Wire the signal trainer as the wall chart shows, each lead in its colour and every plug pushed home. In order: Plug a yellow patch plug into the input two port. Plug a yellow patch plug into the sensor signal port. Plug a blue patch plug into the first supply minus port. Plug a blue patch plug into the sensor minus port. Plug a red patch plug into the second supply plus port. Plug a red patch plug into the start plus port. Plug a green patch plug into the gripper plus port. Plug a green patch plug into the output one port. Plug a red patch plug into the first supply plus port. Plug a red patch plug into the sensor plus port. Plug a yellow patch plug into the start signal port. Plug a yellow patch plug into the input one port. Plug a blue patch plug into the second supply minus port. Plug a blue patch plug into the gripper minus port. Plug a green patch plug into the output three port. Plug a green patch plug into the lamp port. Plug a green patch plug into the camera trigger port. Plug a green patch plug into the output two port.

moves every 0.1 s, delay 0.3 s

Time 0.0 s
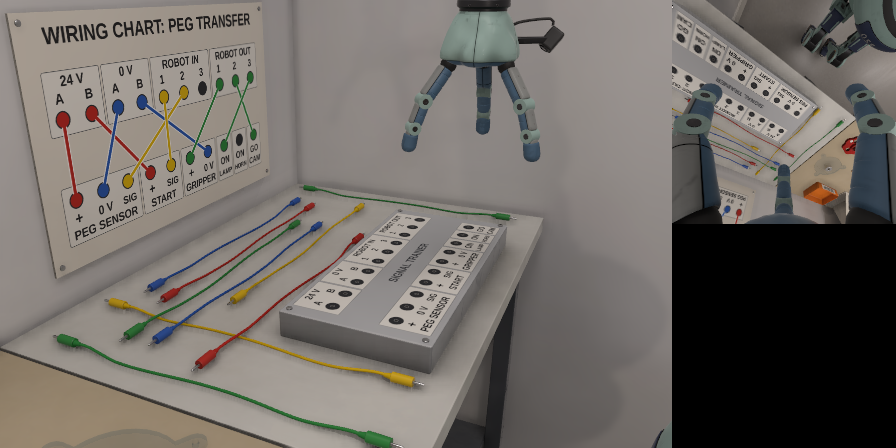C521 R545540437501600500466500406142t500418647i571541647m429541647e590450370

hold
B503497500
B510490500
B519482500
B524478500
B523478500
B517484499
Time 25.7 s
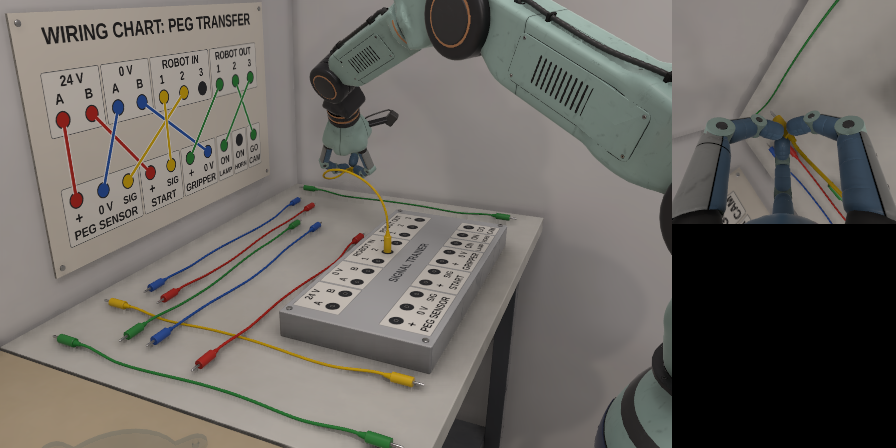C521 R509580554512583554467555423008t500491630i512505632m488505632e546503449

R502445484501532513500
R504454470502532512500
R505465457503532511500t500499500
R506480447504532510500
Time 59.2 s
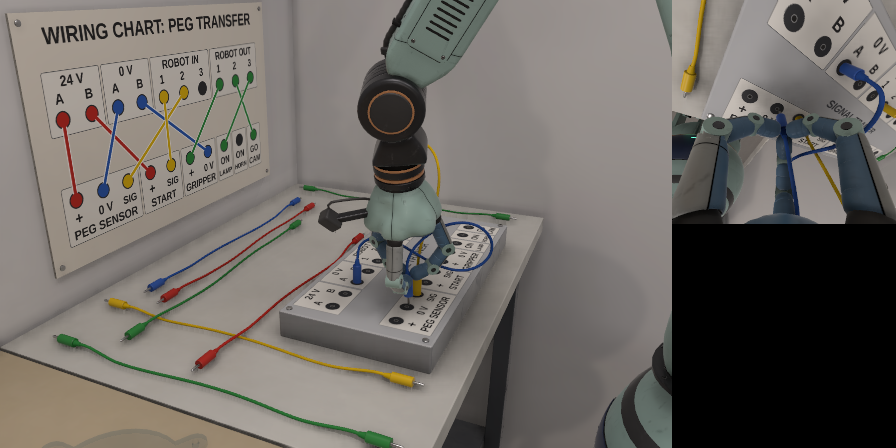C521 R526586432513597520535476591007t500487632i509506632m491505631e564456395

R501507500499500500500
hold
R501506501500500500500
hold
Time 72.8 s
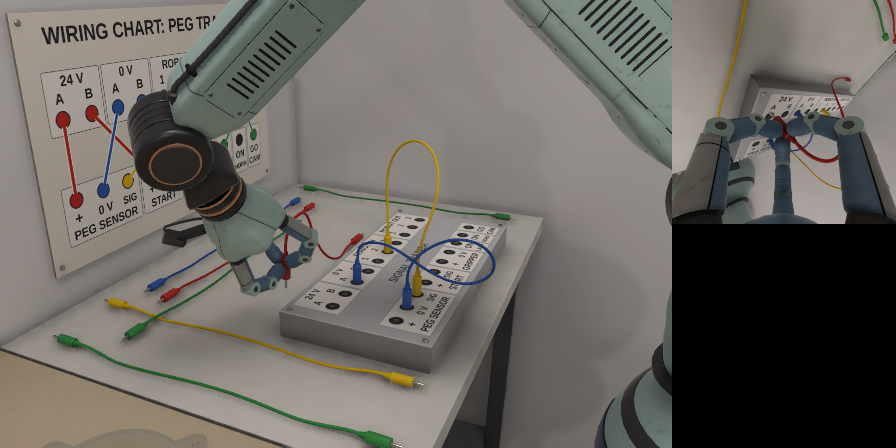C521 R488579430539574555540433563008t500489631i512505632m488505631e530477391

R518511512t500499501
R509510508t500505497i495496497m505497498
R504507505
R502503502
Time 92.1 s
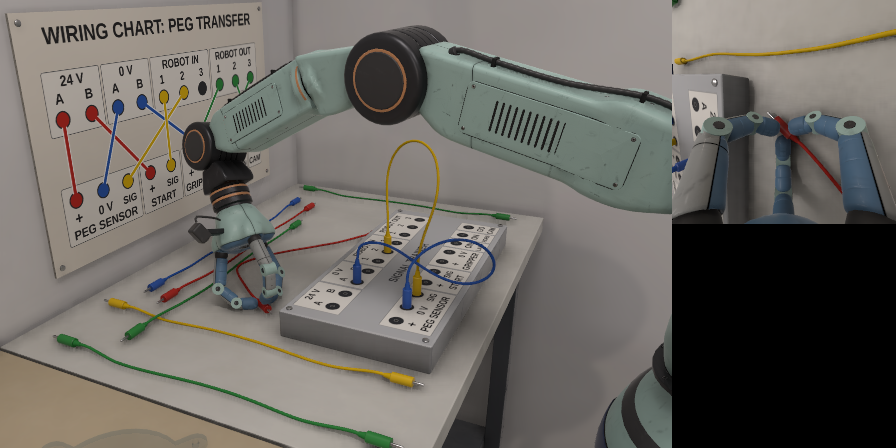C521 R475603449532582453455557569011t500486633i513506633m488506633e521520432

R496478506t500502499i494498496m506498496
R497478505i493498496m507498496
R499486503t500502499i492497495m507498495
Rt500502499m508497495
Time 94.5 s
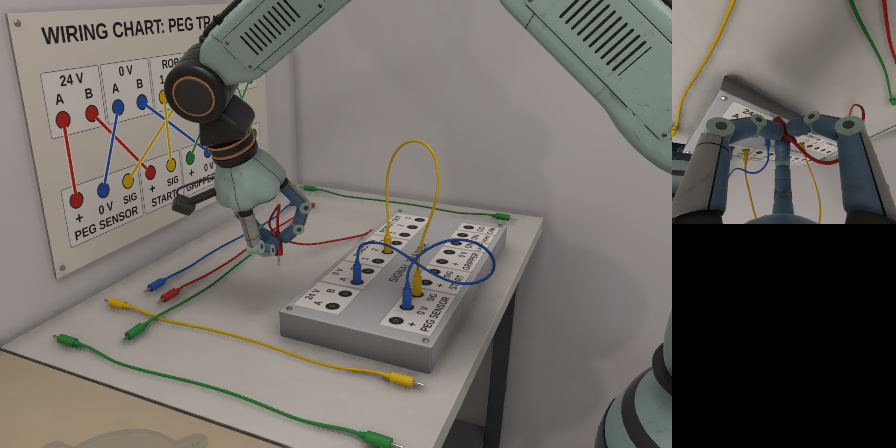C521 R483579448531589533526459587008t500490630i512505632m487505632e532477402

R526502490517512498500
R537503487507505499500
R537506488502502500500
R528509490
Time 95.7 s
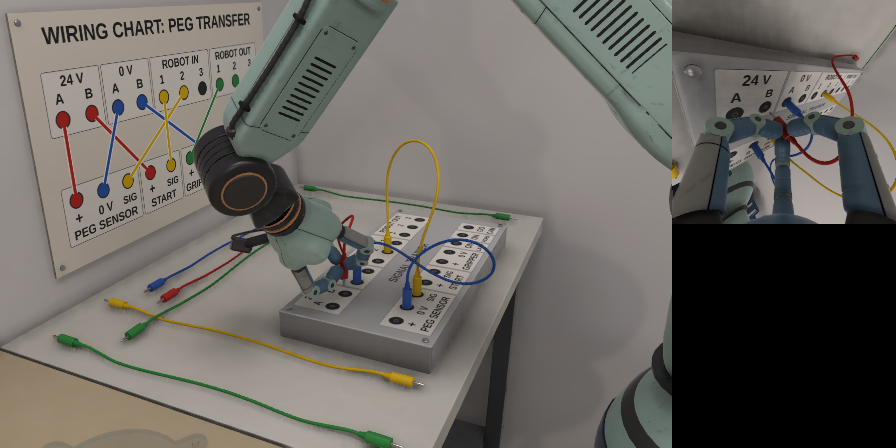C521 R505585441546570555545429554009t500489630i512506632m487505632e532476396

Ri489499493
hold
hold
hold
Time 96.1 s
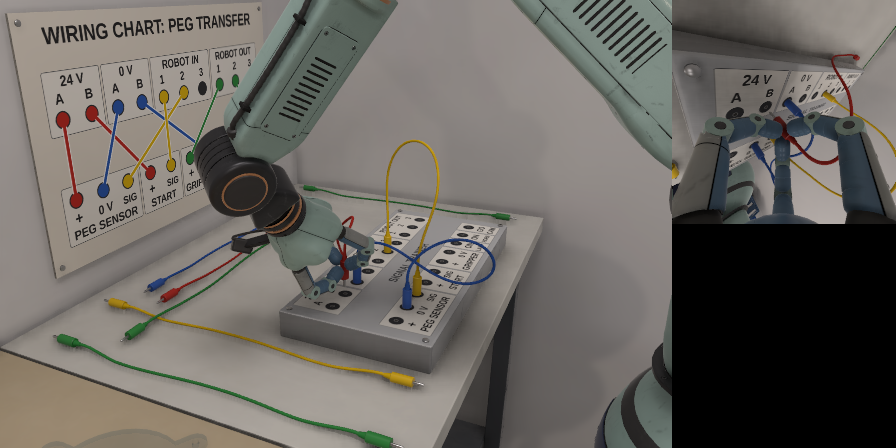C521 R505585441546570555545429554009t500489631i512506632m487505632e532476396

hold
hold
hold
hold
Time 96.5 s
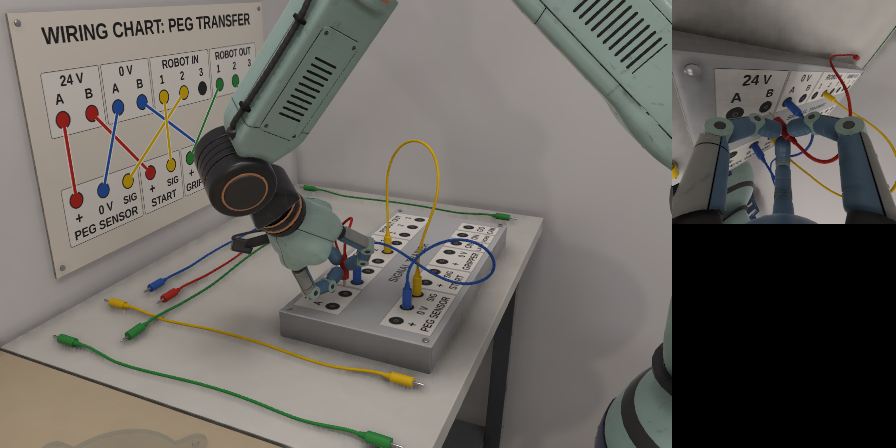C521 R505585441546570555545429554009t500489631i512506632m487506632e532476396

R500503500501500499500
R501506501
R501506501
R500505500
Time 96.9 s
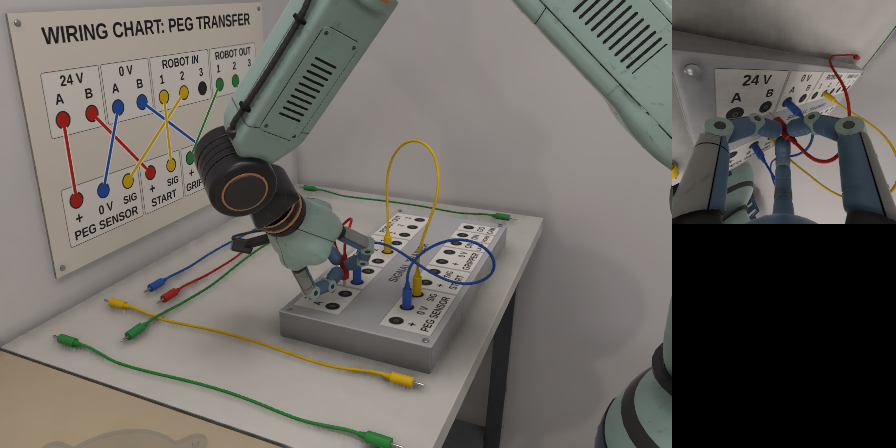C521 R505585441546570555545429554009t500489631i512506632m487506632e532476396

R500505500
R500505500499500501500
R500503500498500502500i490500494
R500502500497500502500t500503498i492496495m508497495
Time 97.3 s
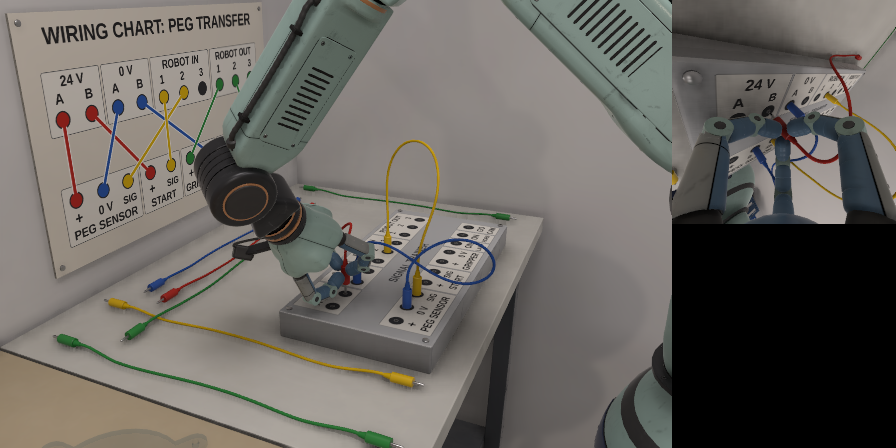C521 R505587442547569555544428553009t500489631i512506632m487506632e530478396

R500503500497500503500
R500500500500500500500t500503498
hold
hold
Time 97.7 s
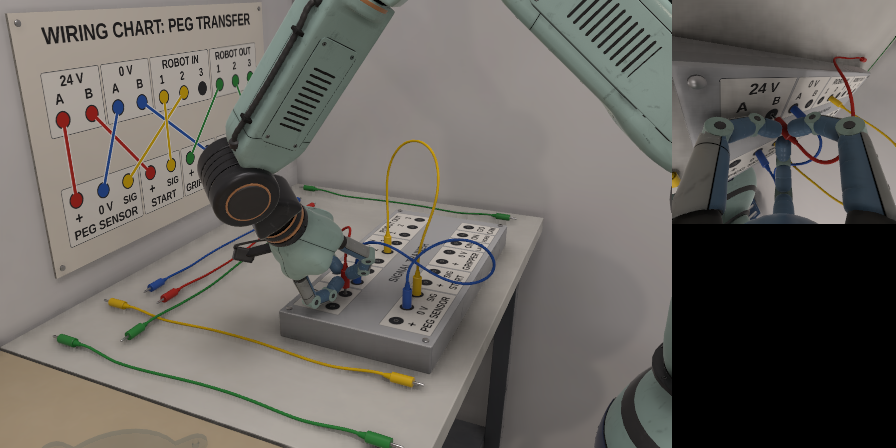C521 R505589442545571553546430555009t500489631i512506632m488506632e530477397

Rt500501499i492498494
hold
hold
R500501500499500501500m508498495
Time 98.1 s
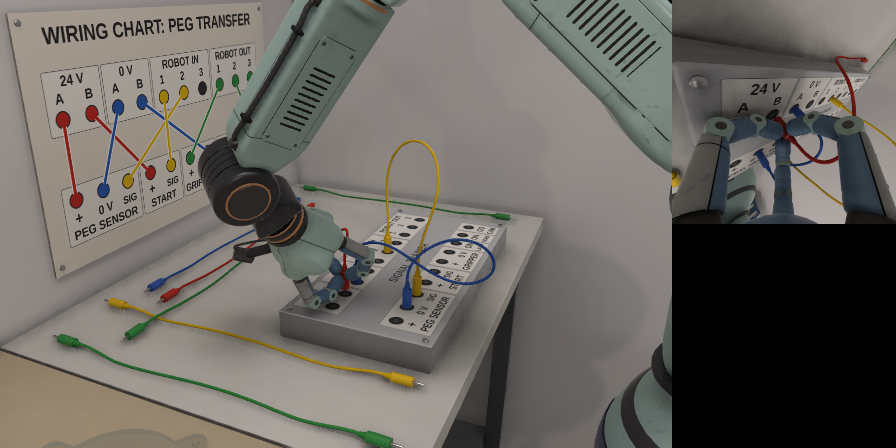C521 R505589442545571553546430555008t500490630i512505632m488505632e530477397

R499502500497500503500
R499502500497500503500t500501500
hold
R500501500i491498495
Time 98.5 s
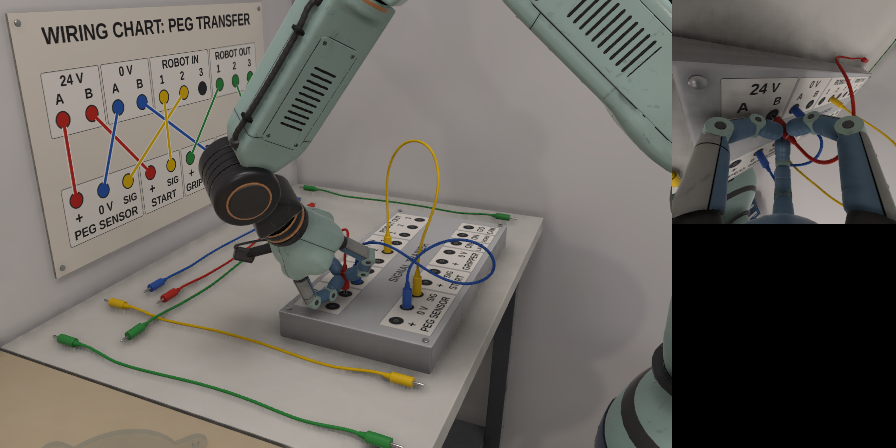C521 R505589442545572553546431555008t500490629i512505632m488505632e531477397

hold
Ri492498495
R501501501496500503500i496499498m504499498
R501500502491500508500t500499500i501500500m499500500
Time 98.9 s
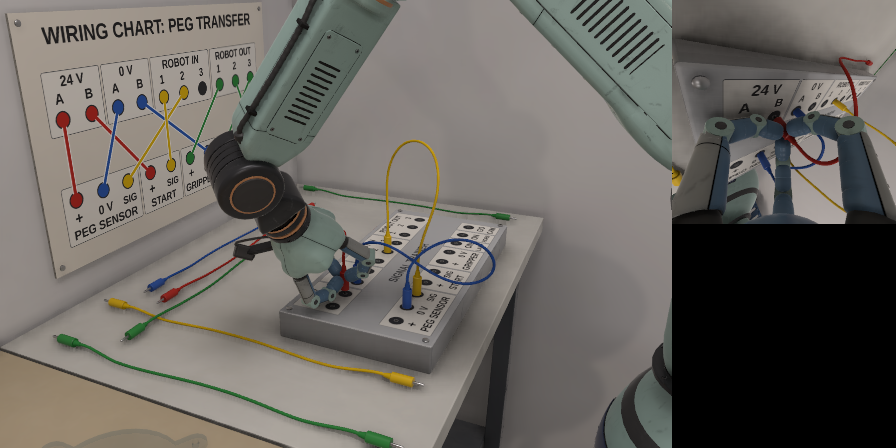C521 R505589441543574551548433557008t500490630i512505632m488505632e532476397

R502499502488500511500t500498500i501501500m499501500
R502499502487500511500
R502499503487500511500
R502499503488500511500
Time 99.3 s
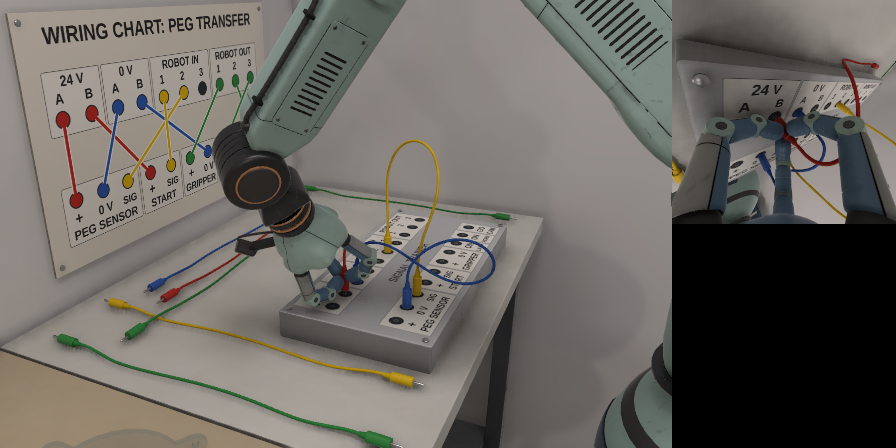C521 R505590442539580546551440561008t500490629i512505632m487506632e535474398

R502498503488499511500
R502498502488499511500
R501499502491500507500
R500500501496500503500
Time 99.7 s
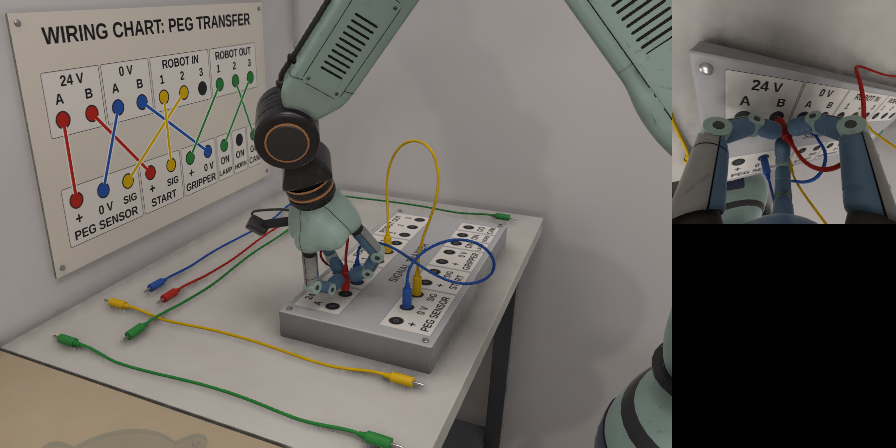C521 R505590442525592529560462571011t500488630i513506632m486506632e543468401

Rt500502499
Rt500498503i498500501m502500501
Rt500497503i496499501m504499501
hold
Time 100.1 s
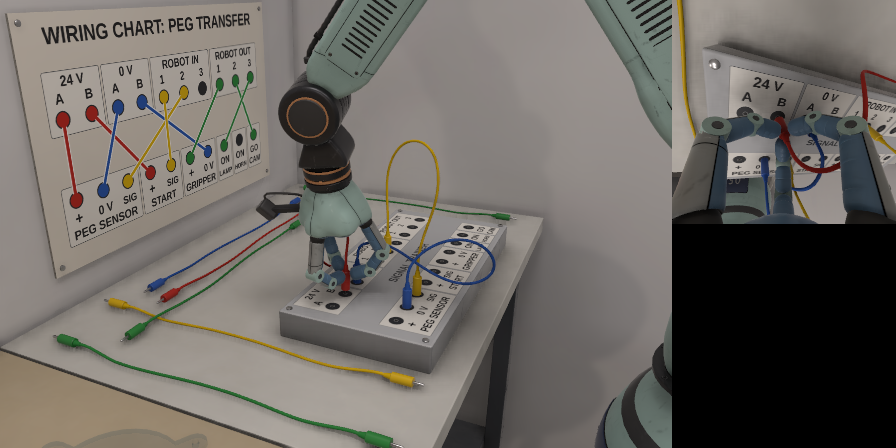C521 R505590442514597517562477575012t500487630i513506632m487506632e548465403

R500501500t500503498i495498496m505498496
R499502500t500510493i488494489m512494489
R499504499t500515490i483491484m517491484
R500505500
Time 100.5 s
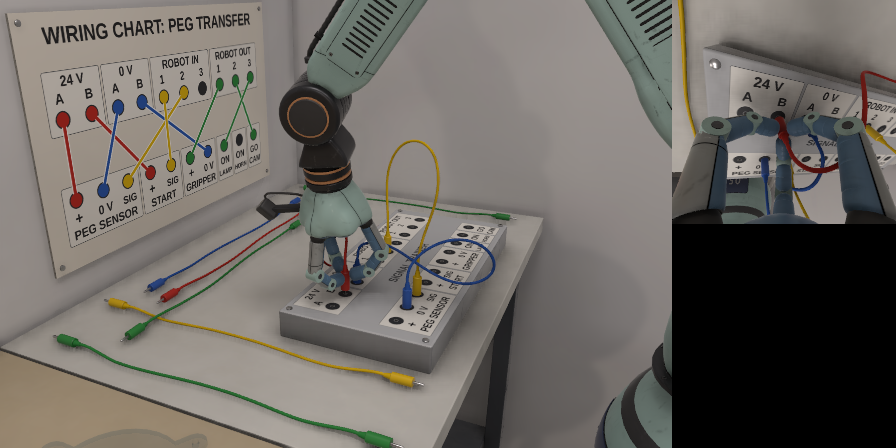C521 R506590442514597517562478575011t500485633i511506633m488506633e548465403

R501506501m516490486
R501508501
R501508501
R501508501
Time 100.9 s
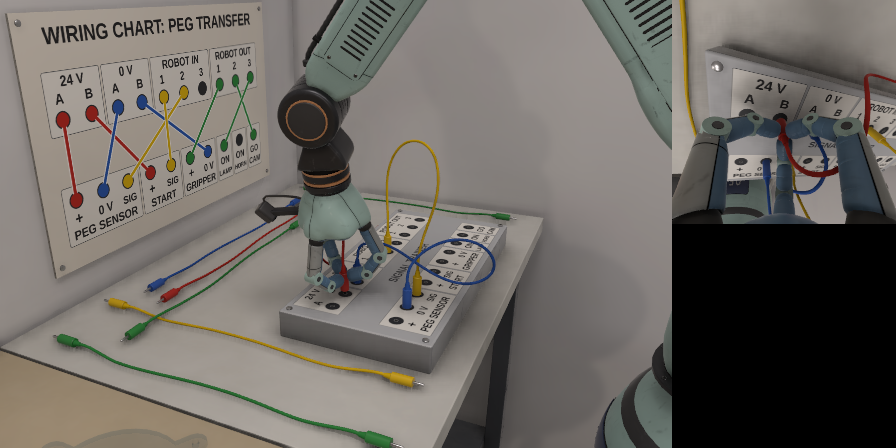C521 R505591442514597517562478575008t500487631i509506630m490506630e547466403

R501507501
hold
hold
R501502501
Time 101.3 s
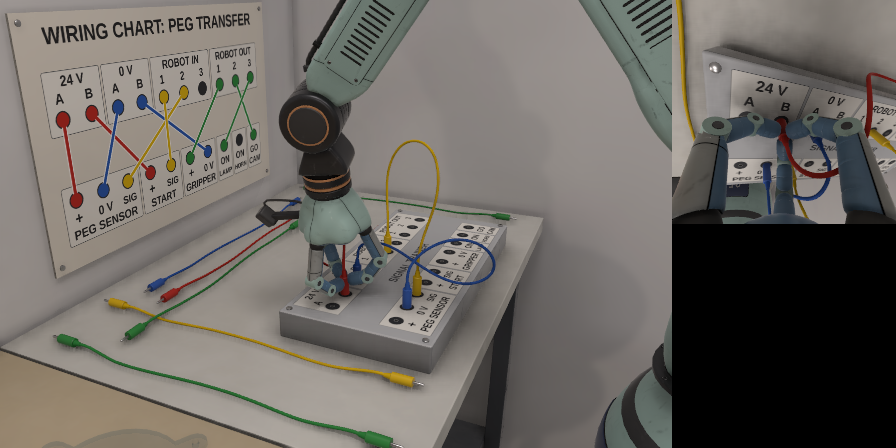C521 R505592442514598517562478575008t500487631i509506630m490507630e547466404

R501498501t500510494i488492491m513491491
R501497501t500504498i495497497m505497497
R500495501t500499499i501501500m500501500
R500487501t500497499i502502500m498502500
R500476500t500501499i499500499m501500499
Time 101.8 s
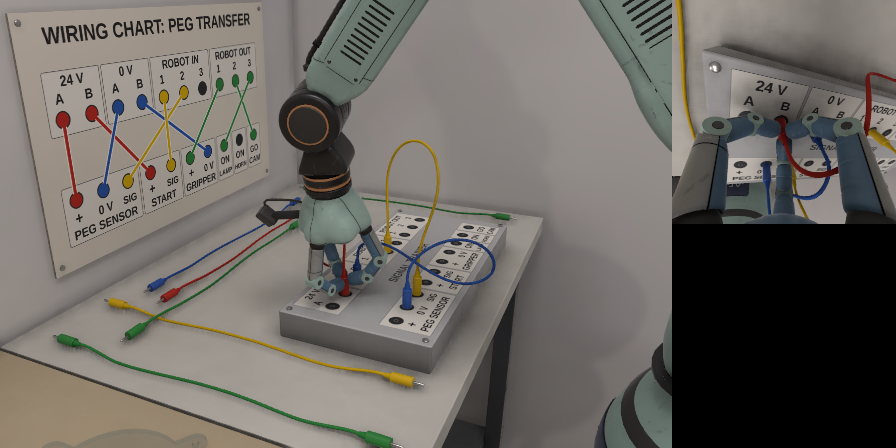C521 R505592442514598517562478575007t500487632i509505631m490506631e547466404

R500463500t500497500i504503500m496502500
R500452500t500494501i507504501m494503501
R501443500t500482503i519511503m483509503
R500438501500499499500t500480510i523513514m478512514
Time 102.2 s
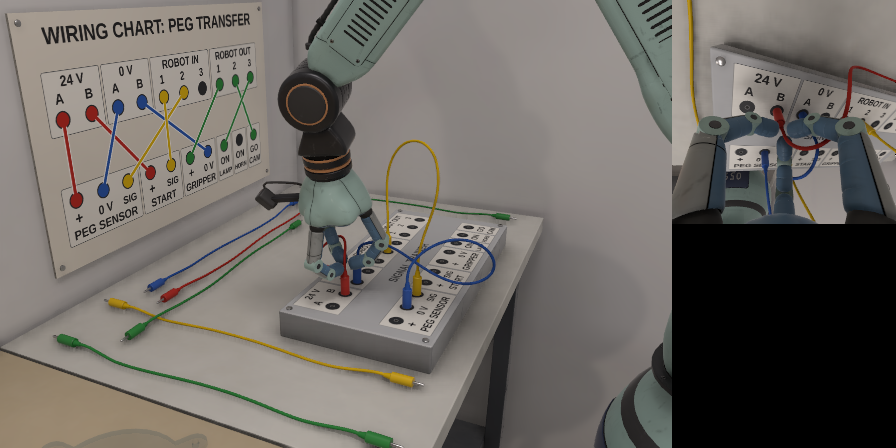C521 R505584442514597517562478575010t500486631i510506631m489507631e550464402

R500441505498493498500t500476514i519511513m480511512
R501449511497485497500i513507510m485508510
R501461521495475496500i507504504m492505504
R501474528494467495500t500501500i502501502m498501502
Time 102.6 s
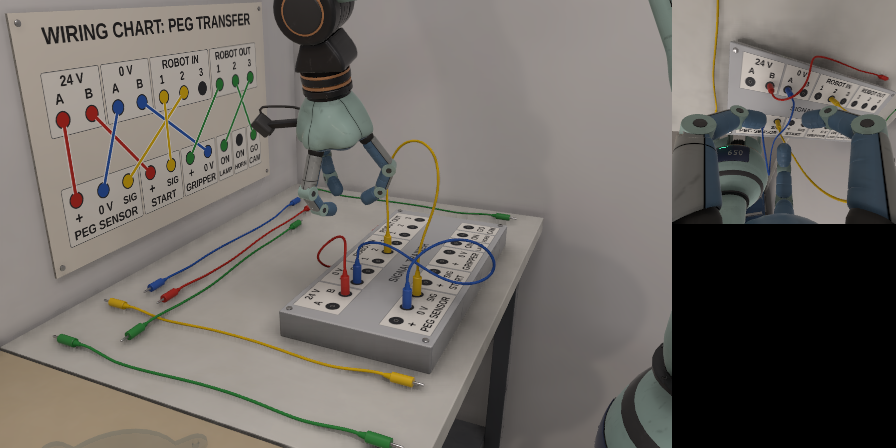C521 R505556443514598517559478578059t500463641i533519642m468519643e564456395

R501486534494464495500t500495500i507504501m494504501
R501495537494464495500t500485500i512507500m488507500
R501502539495463496500
R501506538495463497500t500496500i503502500m497502500
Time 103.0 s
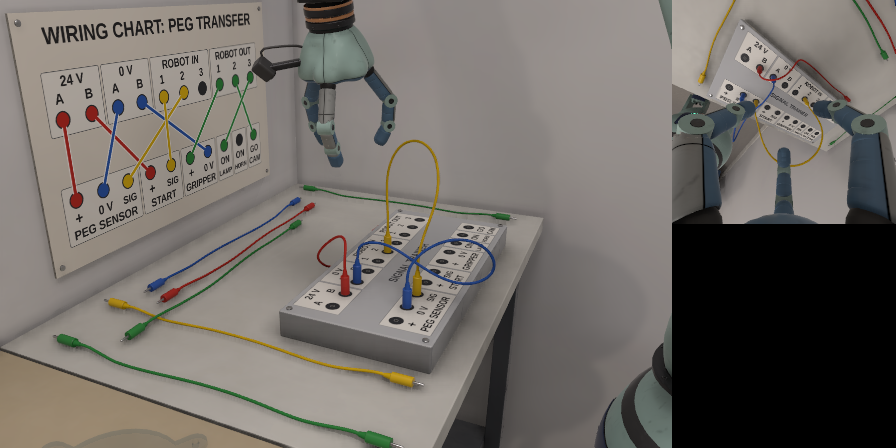C521 R506543454512598515517483597075t500455646i540523647m460523647e565456397

R502508538495462497500t500491500i509505500m491505500
R502508538496463497500t500495500i505503500m495503500
R501508538496463498500t500483500i515508500m485508500
R501509537497463499500t500497500i503502500m497502500
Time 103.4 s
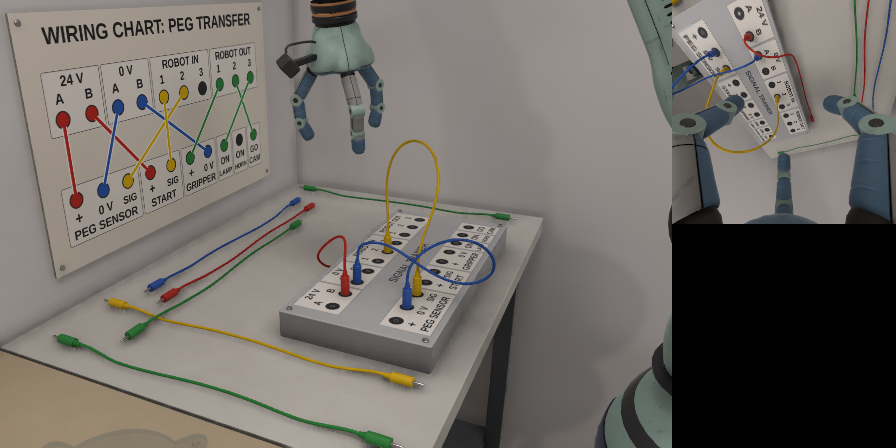C521 R506545471510599512461493592099t500442647i550529647m450529647e560460406

R502509537497463499500t500487500i511506500m489506500
R502508537498462499500t500489500i511506499m489507499
R501508538498462499500t500490500m489506499
R501508537499463499500t500494500
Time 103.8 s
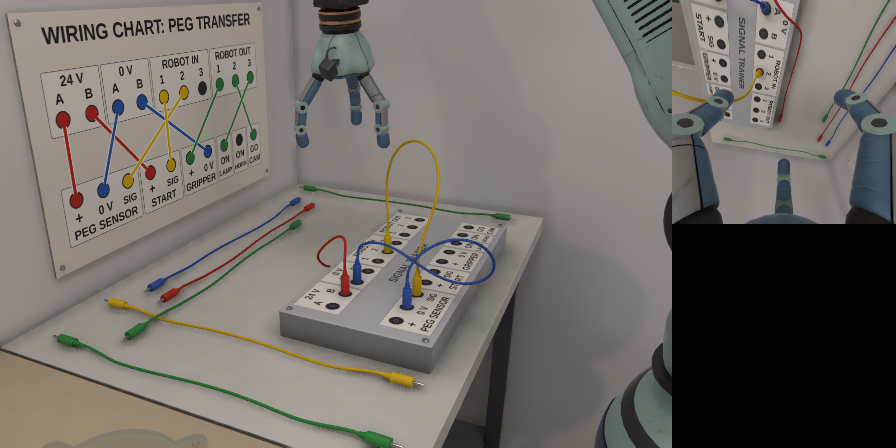C521 R506548485506599510422498563121t500431647i559534647m441534647e557464414

R501509537499463500500i501501500
R502509537500463500500
R502510537501462501500
R502511536501462501500
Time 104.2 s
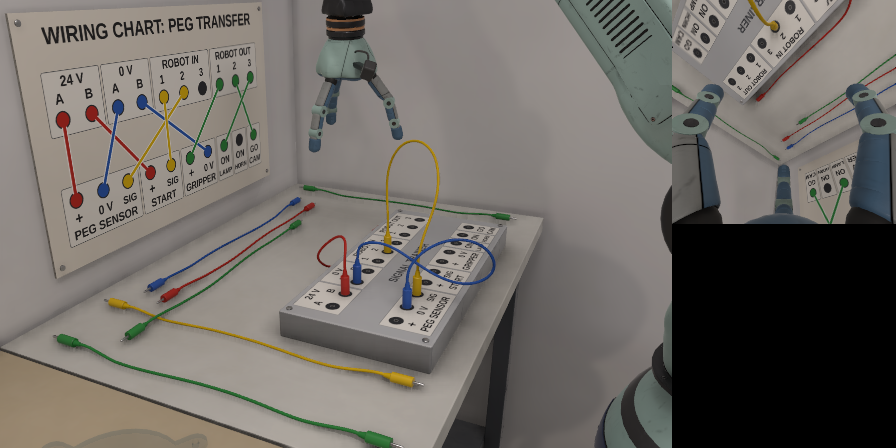C521 R506552504501600508400501503142t500418647i571541646m429541646e554474429

R502515534502463501500
R501520533503463501500
R501524528503463500500
R501528523504463500500
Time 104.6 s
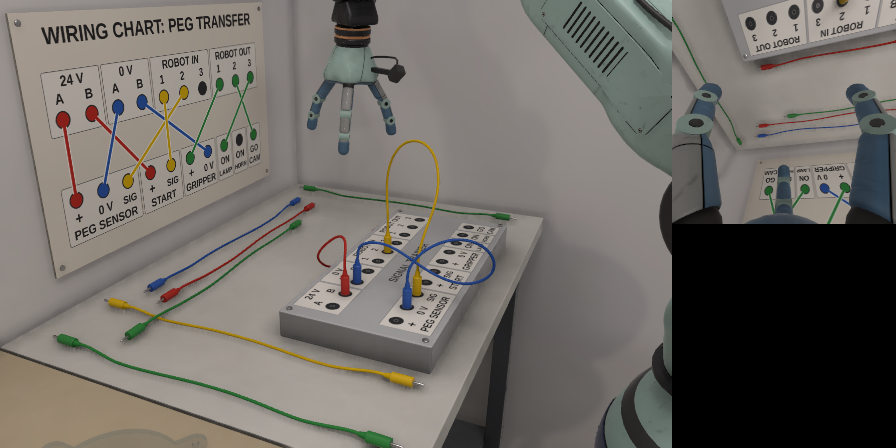C521 R507557520495600508415500448142t500418647i571541646m429541646e553485441

R501533517505463501500
R501535512505464501500
R501534507505468501500
R500532503505474501500
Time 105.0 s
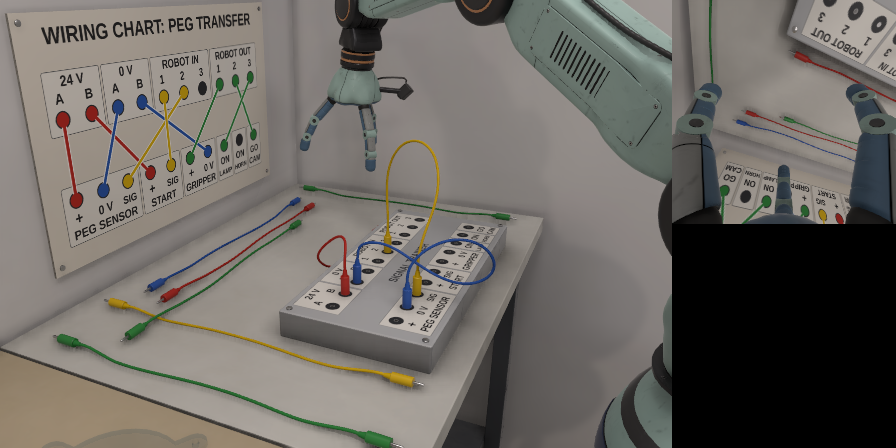C521 R507568530491599508450503413142t500418647i571541646m429541646e553494448

R500524500504486501500
R500517500502496500500
R500509500
R500504500500500500500
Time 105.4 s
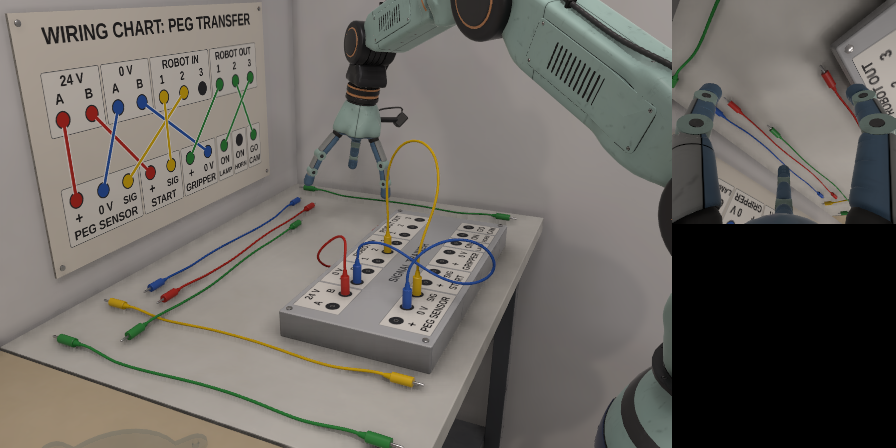C521 R507583532485598510493509401142t500418647i571541646m429541646e553499451

R500501500
hold
hold
hold
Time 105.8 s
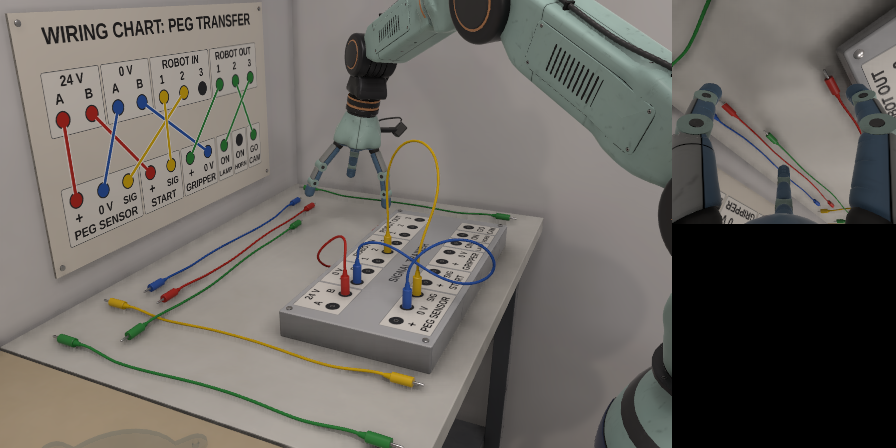C521 R507586532486598510493509401142t500418647i571541646m429541646e553499452

hold
R497509497499500500500
R495518495
R496521496
R498519497
R499516498
R498513500
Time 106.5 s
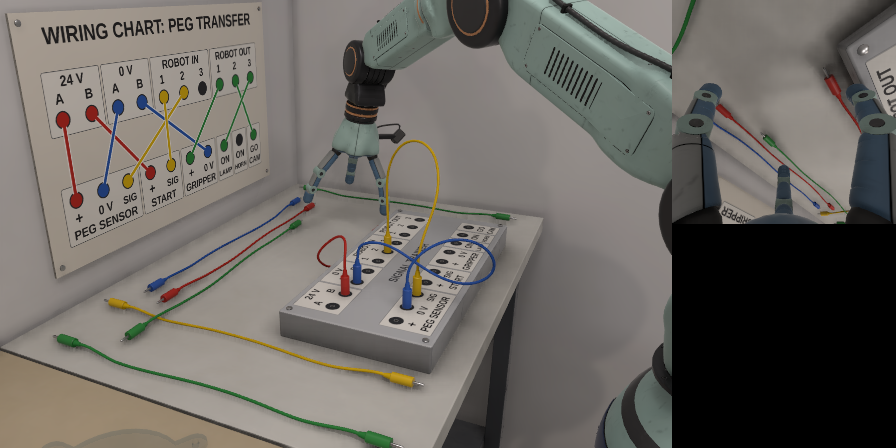C521 R506591531486599509493508401142t500418647i571541646m429541646e552501452

R496508502
R493504503
R490502503
R486501504
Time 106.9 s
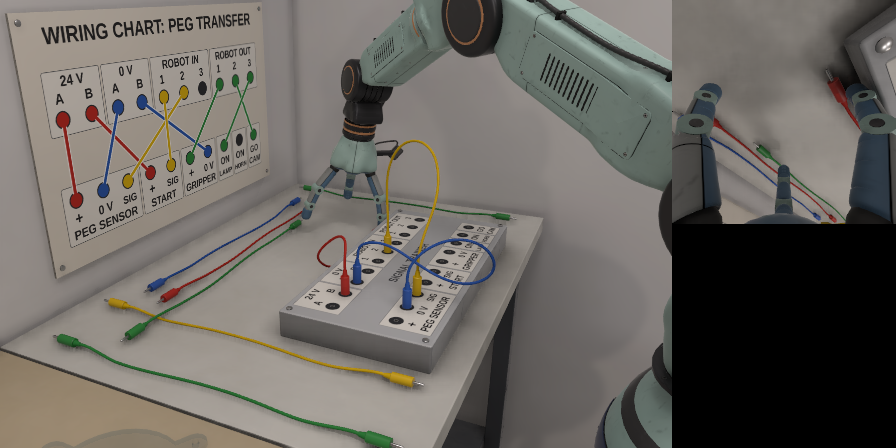C521 R505597530486599509493508401142t500418647i571541646m429541646e551504453

R484500505
R484500505
R485500504
R486500503
